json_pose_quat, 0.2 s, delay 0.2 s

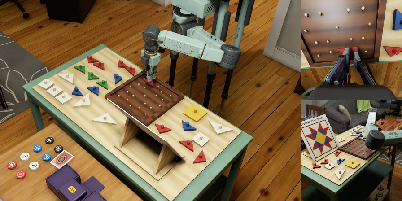R 524 37 905, 0 0 -100, -10 -100 0, 10. Base. Camera 1541 945 2038, -54 -48 -69, -68 73 3
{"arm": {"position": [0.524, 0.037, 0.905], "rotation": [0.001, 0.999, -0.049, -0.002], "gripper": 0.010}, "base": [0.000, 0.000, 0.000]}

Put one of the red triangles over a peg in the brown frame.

{"arm": {"position": [0.524, 0.036, 0.897], "rotation": [-0.002, 0.999, -0.048, -0.001], "gripper": 0.001}}
